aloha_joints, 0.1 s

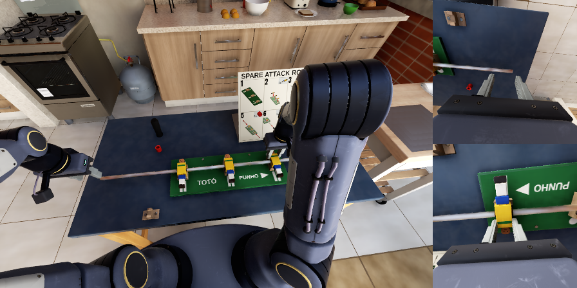R joints -41 34 -65 113 16 44 -28, 402 -289 45, 2 -1 -100, 2 100 -1, 31. L joints 14 -6 -5 119 -19 51 -12, 344 355 139, 21 0 -98, 1 100 0, 46. Torso joints 463. Base. Camera 44 -9 637, 60 -8 -80, -13 -99 0
[0.239, -0.109, -0.093, 2.070, -0.337, 0.888, -0.201, 0.42, -0.708, 0.593, -1.128, 1.975, 0.283, 0.768, -0.486, 0.28, 0.463, 0.000, 0.000, 0.000]

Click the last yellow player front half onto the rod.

[0.238, -0.111, -0.092, 2.068, -0.336, 0.892, -0.201, 0.42, -0.715, 0.588, -1.132, 1.974, 0.278, 0.777, -0.480, 0.00, 0.463, 0.000, 0.000, 0.000]
